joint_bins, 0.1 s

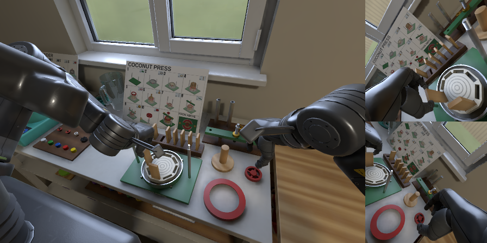R joints 118 81 -68 127 -81 82 -156, 415 -285 958, 0 0 -100, 90 44 0, 21, tips 15 22 124, 15 72 125, 6 43 74, -10 40 66, -21 39 60. L joints 133 17 -102 131 74 -95 109, 417 44 857, 7 20 -98, -100 0 -7, 16, tips 15 -25 124, 15 -67 125, 7 -45 63, -10 -43 56, -22 -42 51. Torso joints 128. Base. Camera 112 -221 1288, 71 29 -64, 35 -94 -4

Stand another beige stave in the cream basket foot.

128 128 128 128 128 128 128 57 128 128 128 128 128 128 128 128 128 128 128 128 128 128 128 126 129 127 127 128 130 126 1 128 128 128 128 128 128 128 128 128 128 128 128 128 128 128 128 128 128 128
